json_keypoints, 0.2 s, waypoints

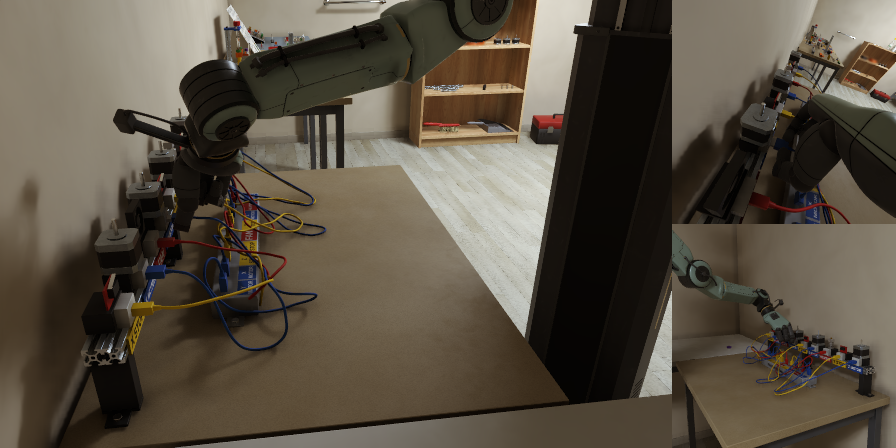R 677 -285 99, 23 -22 -95, -59 -81 4, 4, tips 22 40 128, 24 72 131, 8 54 76, -14 52 68. Base. Camera 951 410 434, -57 -70 -43, -77 63 -1
{"arm": {"points": [648.8, -258.7, 212.8, 683.5, -275.4, 98.6, 669.6, -294.6, 99.6], "thumb": [22.1, 40.0, 128.0], "index": [23.9, 71.9, 130.7], "middle": [8.3, 53.9, 75.6], "ring": [-13.6, 51.5, 67.7]}, "base": [0.0, 0.0, 0.000]}

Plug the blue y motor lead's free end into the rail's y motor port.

{"arm": {"points": [652.6, -261.8, 212.9, 686.2, -279.8, 98.7, 674.4, -296.0, 99.5], "thumb": [25.6, 61.8, 116.0], "index": [29.0, 50.7, 117.4], "middle": [8.2, 54.0, 76.2], "ring": [-13.6, 50.7, 68.2]}, "base": [0.0, 0.0, -0.001]}
